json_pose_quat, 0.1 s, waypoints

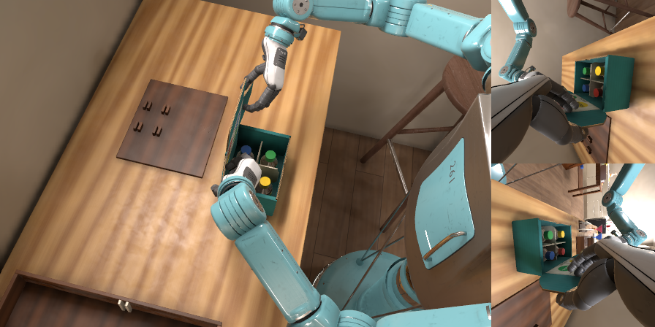R 538 -235 167, 57 22 -79, -35 93 0, 43, tips 15 17 124, 21 74 125, 4 76 125. L 556 -12 167, 53 -30 -79, 49 87 0, 36, tips 15 -23 124, 21 -72 125, 4 -76 125. Base. Camera 506 438 997, 1 -51 -86, -99 -14 7
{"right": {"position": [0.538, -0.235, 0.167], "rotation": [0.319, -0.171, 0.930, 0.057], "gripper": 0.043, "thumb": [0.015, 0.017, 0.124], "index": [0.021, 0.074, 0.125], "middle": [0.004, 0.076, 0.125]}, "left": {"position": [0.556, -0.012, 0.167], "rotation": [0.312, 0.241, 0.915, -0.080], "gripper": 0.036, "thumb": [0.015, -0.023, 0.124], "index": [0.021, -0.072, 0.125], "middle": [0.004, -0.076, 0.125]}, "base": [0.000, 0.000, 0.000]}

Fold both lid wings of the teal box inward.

{"right": {"position": [0.531, -0.236, 0.167], "rotation": [0.328, -0.122, 0.936, 0.041], "thumb": [0.015, 0.016, 0.124], "index": [0.021, 0.070, 0.125], "middle": [0.004, 0.077, 0.125]}, "left": {"position": [0.549, -0.011, 0.167], "rotation": [0.320, 0.193, 0.925, -0.064], "gripper": 0.022, "thumb": [0.016, -0.033, 0.123], "index": [0.021, -0.065, 0.124], "middle": [0.004, -0.069, 0.124]}, "base": [0.000, 0.000, -0.001]}
